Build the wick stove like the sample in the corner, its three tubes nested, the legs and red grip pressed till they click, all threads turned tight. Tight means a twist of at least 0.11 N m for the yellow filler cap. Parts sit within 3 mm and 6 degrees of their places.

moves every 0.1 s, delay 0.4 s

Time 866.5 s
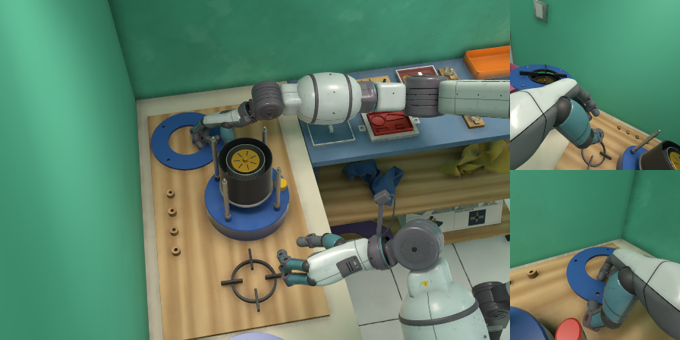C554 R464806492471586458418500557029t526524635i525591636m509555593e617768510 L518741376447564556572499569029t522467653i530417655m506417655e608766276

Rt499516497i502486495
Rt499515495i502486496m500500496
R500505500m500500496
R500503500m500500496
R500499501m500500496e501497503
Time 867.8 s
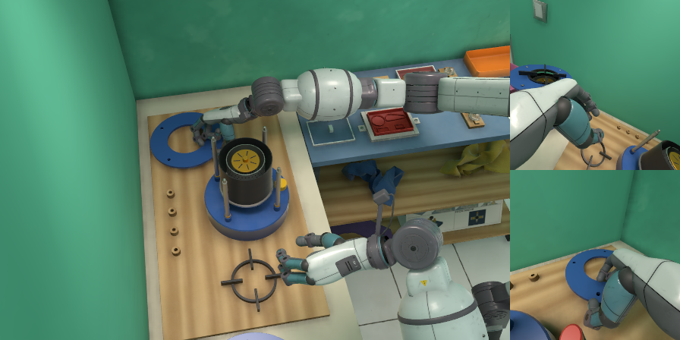C554 R465800492471586458418501557025t525527633i525590636m509554581e616765513 L518741376447564556572499569029t522467653i530417655m506417655e607766276

R503445508e496479512
R502445508501499501500e494477511
R502445508501499501500e493478509
R502446508e493480507
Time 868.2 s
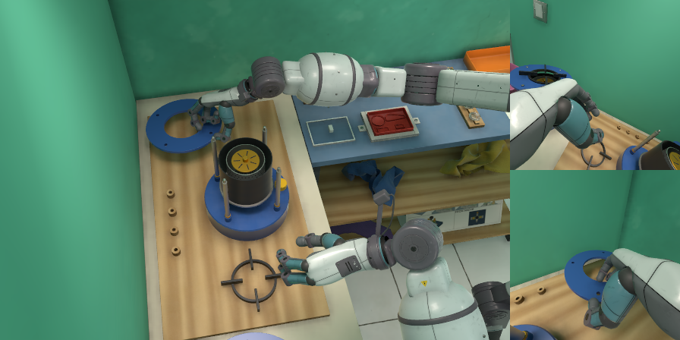C554 R465780493471586458418500557025t525527633i525590636m509555579e615759517 L518741376447564556572499569029t522467653i530417655m506417655e608766276

R503446507501500502500e493480506
R505451503e495482506
R514464490501499501500
R523480476501499501500
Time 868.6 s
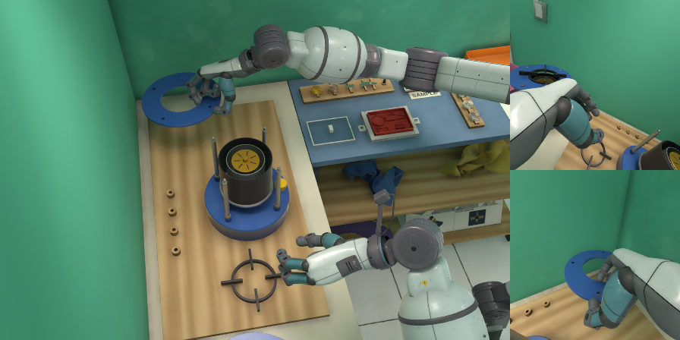C554 R466754497470586459417498556025t525527633i525590636m509555579e612749521 L518741376447564556572499569029t522467653i530417655m506417655e607766276

R529491465501499502500
R533498459
R535501456500499501500
R535501456501499501500
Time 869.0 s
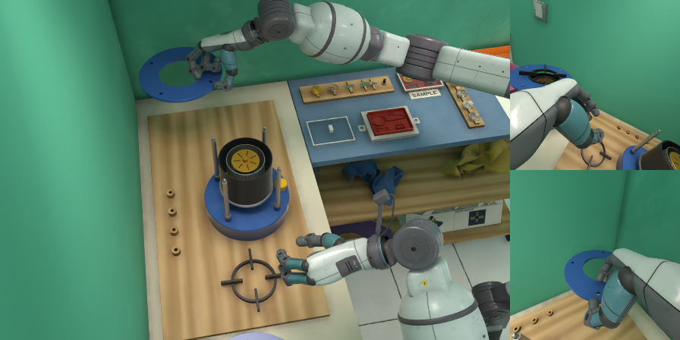C554 R471740495469586460417496556025t525527633i525590636m509555579e612745524 L518741376447564556572499569029t522467653i530417655m506417655e607766276

R535501456e510507503
R534501456500499501500e507506501
R532502454500498501500e503508497
R530503452e498510492
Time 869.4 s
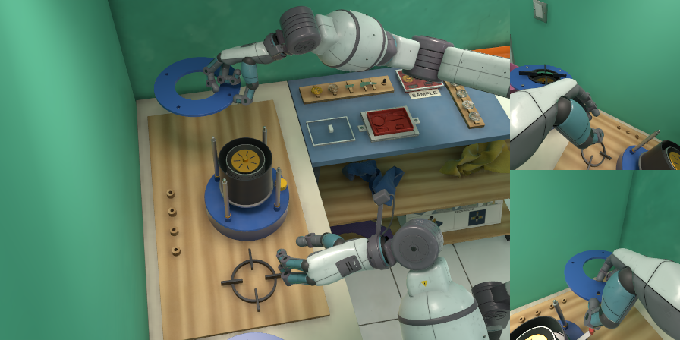C554 R486738476467586461417494555025t525527633i525590636m509555579e618749526 L518741376447564556572499569029t522467653i530417655m506417655e607766276

R527504450501499500500e493511488
R524505450501499501500
R521507453
R518508461
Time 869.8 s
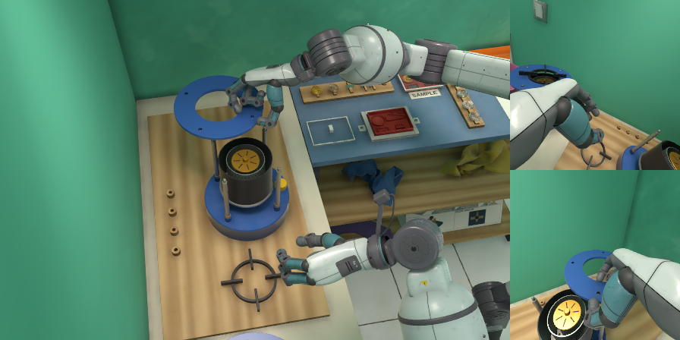C554 R498739459467586461416492554025t525527633i525590636m509555579e620753525 L518741376447564556572499569029t522467653i530417655m506417655e608766276

R512509475
R505508489t502513497i502484493m500501499
R501505497
hold
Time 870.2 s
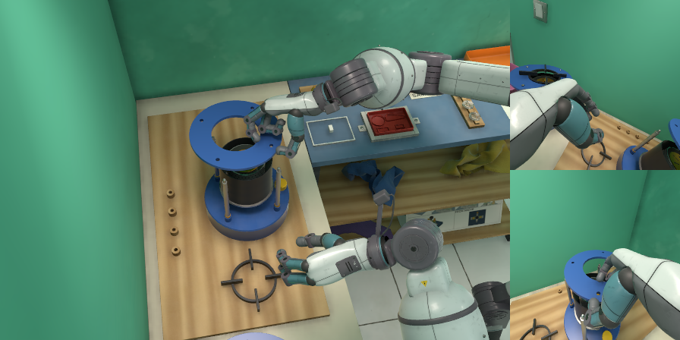C554 R508742437466586461416491554025t525527633i525590636m509555579e616758518 L518741376447564556572499569029t522467653i530417655m506417655e608766276

R500500500501499501500
hold
hold
hold
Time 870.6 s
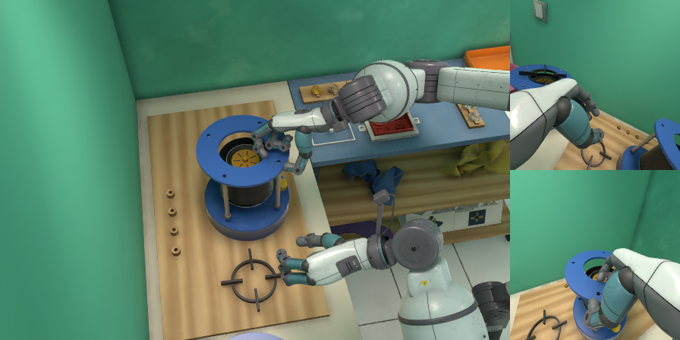C554 R510744434466586461416491554026t525527634i525590636m509556579e616760516 L518741376447564556572499569029t522467653i530417655m506417655e608766276

R501501500501503500500
R501502500502505499500
R501503499503505499500
R501503498504505499500
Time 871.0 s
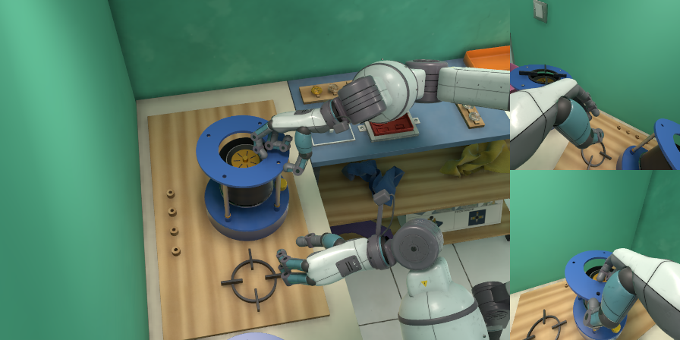C554 R510744435466586462416490553026t525527634i525590636m509556578e616760516 L518741376447564556572499569029t522467653i530417655m506417655e608766276

R501504498e496498498
R500505500
R500505501
R501505500
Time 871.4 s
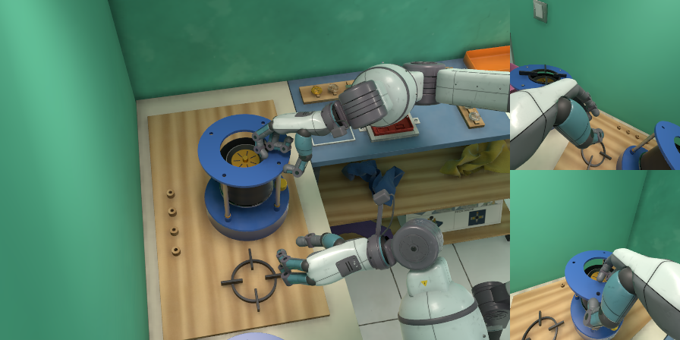C554 R510746434465588467419490558026t525527634i525590636m509556578e613760514 L518741376447564556572499569029t522467653i530417655m506417655e608766276

R501505500
R500505500
R500504500
R500504500
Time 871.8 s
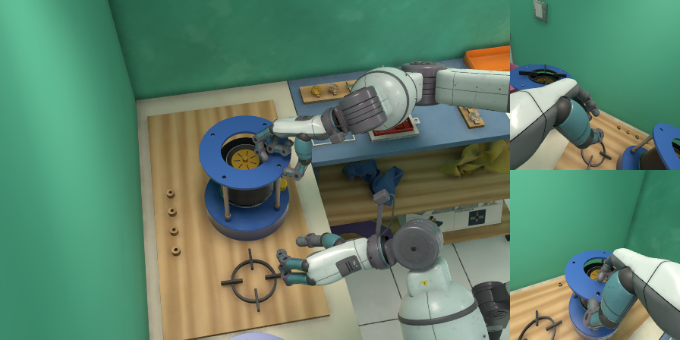C554 R510748434465588468420490559026t525526634i525590636m509556578e614760514 L518741376447564556572499569029t522467653i530417655m506417655e608766276

hold
R500500500
hold
hold
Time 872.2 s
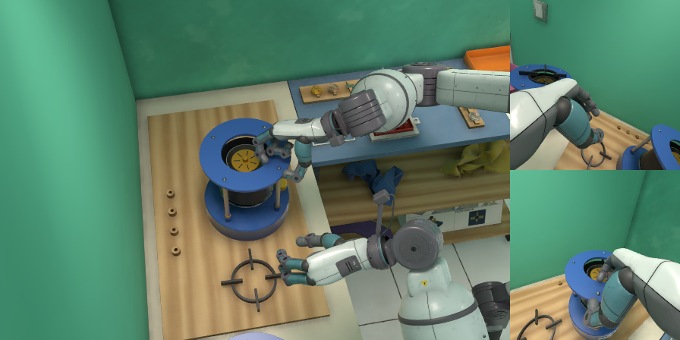C554 R510750434465588468420490559026t526527634i525590636m509556578e615761514 L518741376447564556572499569029t522467653i530417655m506417655e608766276

hold
hold
hold
Rt501512497i503485493
R500500500500500500500t500506499i501493497
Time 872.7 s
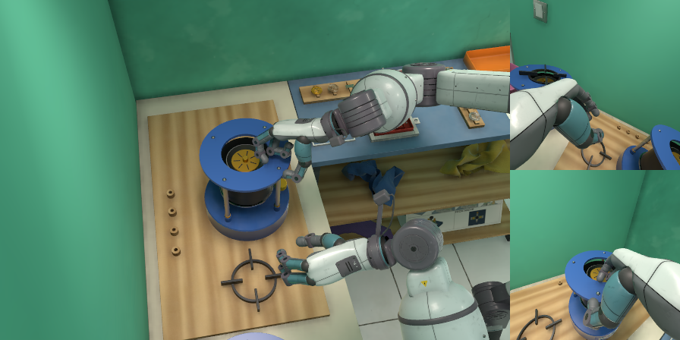C554 R510750434465588468420490559026t526526634i525590636m509556578e614761514 L518741376447564556572499569029t522467653i530417655m506417655e608766276

R500500500500499500500t500499500i500500501
Ri500501500
R501499500t500499500
R501493501t500499500i500502500
R502485503t500498500i500502500
R506473504500499500500t498495506i498505505m500499503
R511464503501497499500t496492512i498505509m500500507
